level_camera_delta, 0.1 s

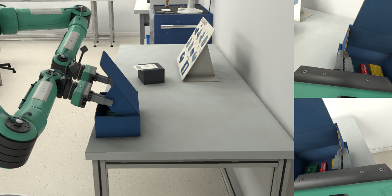R -132 440 1070, 94 34 2, 1 3 -100, 2. L -142 442 1283, 93 35 8, 9 -2 -100, 2. Base. Camera 1349, 0 37 93, 100 1 0

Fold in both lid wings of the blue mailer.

R494515501500499485498 L494515497501501485498 B500500500
